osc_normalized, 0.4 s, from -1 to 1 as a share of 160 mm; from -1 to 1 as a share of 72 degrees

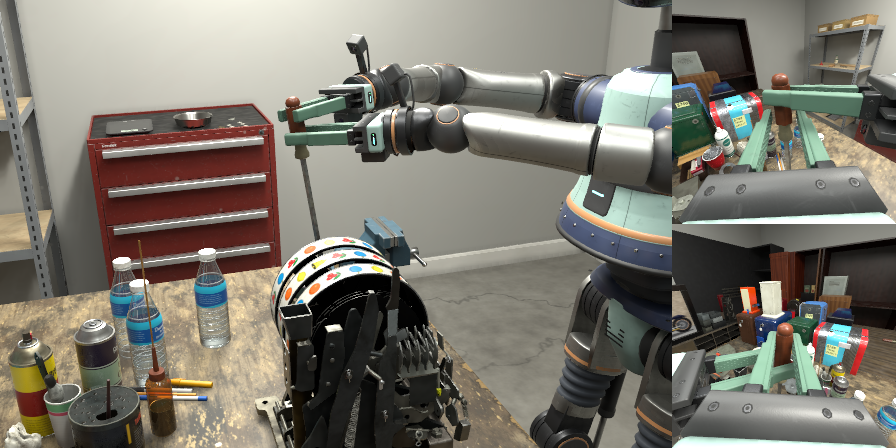R 725 52 1332, 85 52 -5, 51 -85 -12, 22. L 718 52 1300, 83 -56 -9, -56 -83 3, 35. Camera 941 1044 1540, -25 -90 -35, -96 28 -2

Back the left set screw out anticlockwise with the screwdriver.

[-0.003, 0.005, -0.015, 0.010, -0.005, 0.104, 1.00, 0.011, 0.002, -0.004, -0.019, 0.010, -0.100, 0.13]
